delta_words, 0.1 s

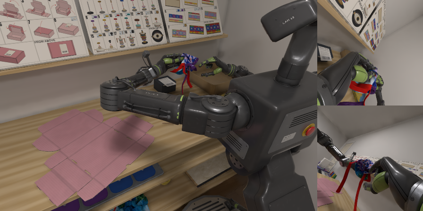R 238 431 958, -93 37 -7, -37 -93 -3, 24, tips 15 19 124, 15 74 125, 6 43 74, -10 40 66, -21 39 60. L 123 363 946, 98 -17 11, 11 1 -99, 0, tips 16 -41 124, 24 -51 125, 6 -49 123, -13 -55 122, -24 -58 109. Base. Camera 1466, 1 57 82, 100 -2 0

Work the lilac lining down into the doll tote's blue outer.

Rt500500500i500500500m500500500r500500501l500500500 L open 1t506460475i494522488m499517489r500500500l501500500
